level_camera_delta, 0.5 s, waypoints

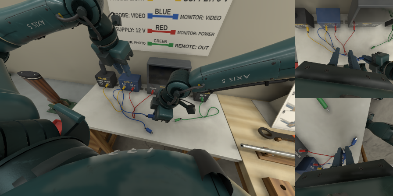R 35 363 242, -25 96 15, -8 14 -99, 11. L -90 203 340, 16 94 32, 89 0 -46, 27. Base. Head 26 46. Camera 1297, 0 72 70, 100 0 0

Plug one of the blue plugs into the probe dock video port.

R523469519529443505490 L502501500500500500503
